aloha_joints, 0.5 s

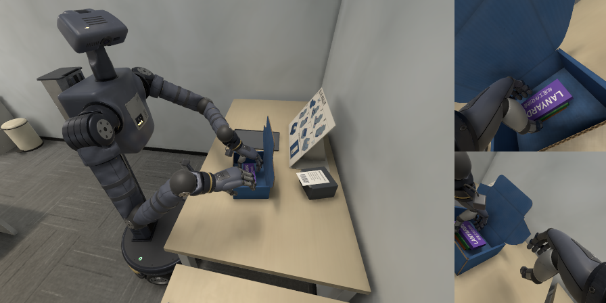R joints 10 13 19 125 45 -79 -24, 524 -266 194, 43 19 -88, 80 37 47, 42, tips 14 18 124, 21 75 125, 4 75 125, -13 75 122, -27 77 109. L joints 58 12 -77 88 23 -81 72, 569 -29 55, 0 0 -100, -100 2 0, 63, tips 15 -7 124, 21 -85 126, 4 -86 126, -12 -86 121, -27 -88 109. Torso joints 662. Base. Camera 513 -735 721, -5 79 -62, 100 2 -6
[1.010, 0.217, -1.351, 1.540, 0.408, -1.408, 1.261, 0.66, 0.015, -0.007, 0.124, 0.021, -0.085, 0.126, 0.004, -0.086, 0.126, -0.012, -0.086, 0.121, -0.027, -0.088, 0.109, 0.175, 0.225, 0.332, 2.178, 0.792, -1.387, -0.417, 0.44, 0.014, 0.018, 0.124, 0.021, 0.075, 0.125, 0.004, 0.075, 0.125, -0.013, 0.075, 0.122, -0.027, 0.077, 0.109, 0.662, 0.000, 0.000, 0.000]

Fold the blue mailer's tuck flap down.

[1.037, 0.220, -1.323, 1.575, 0.436, -1.457, 1.245, 0.66, 0.015, -0.007, 0.124, 0.021, -0.085, 0.126, 0.004, -0.086, 0.126, -0.012, -0.086, 0.121, -0.027, -0.087, 0.109, 0.176, 0.225, 0.332, 2.178, 0.792, -1.387, -0.417, 0.43, 0.015, 0.018, 0.124, 0.020, 0.076, 0.125, 0.004, 0.075, 0.125, -0.013, 0.075, 0.122, -0.027, 0.077, 0.109, 0.662, 0.000, 0.000, 0.000]
